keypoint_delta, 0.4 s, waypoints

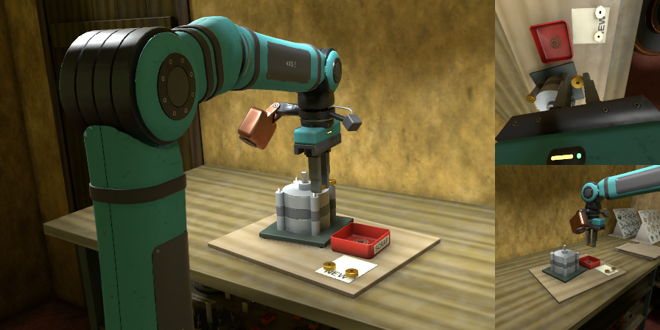R 119 353 1115, 0 100 0, -56 0 -83, 22. Camera 509, -2 26 96, 100 7 0

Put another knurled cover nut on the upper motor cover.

R444495576468500484531500517
